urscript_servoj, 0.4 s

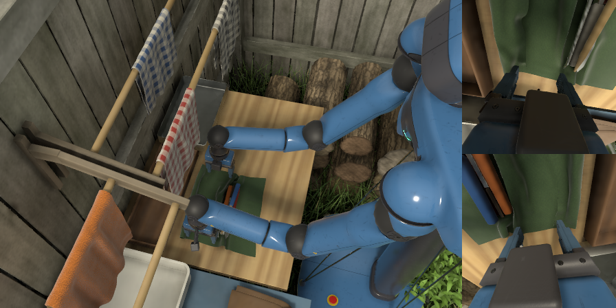R joints -17 33 67 -1 -98 -73, 611 -52 35, 4 0 -100, 100 0 4, 70. L joints -1 26 78 0 -101 -89, 601 205 34, 4 0 -100, -100 0 -4, 80. Torso joints 662. Base. Camera 289 687 1423, 19 -50 -85, -96 -28 -5
servoj([-0.3052, 0.5721, 1.1696, -0.0143, -1.7031, -1.2665]) # right
rq_move(64) # right
servoj([-0.0225, 0.4571, 1.3567, -0.0048, -1.7684, -1.5506]) # left
rq_move(38) # left
set_torso([0.662])
set_base([0.000, 0.000, 0.0000])

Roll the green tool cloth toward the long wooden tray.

servoj([-0.3038, 0.5714, 1.2091, -0.0286, -1.6939, -1.2704]) # right
rq_move(91) # right
servoj([-0.0215, 0.4613, 1.3855, -0.0057, -1.7510, -1.5517]) # left
rq_move(84) # left
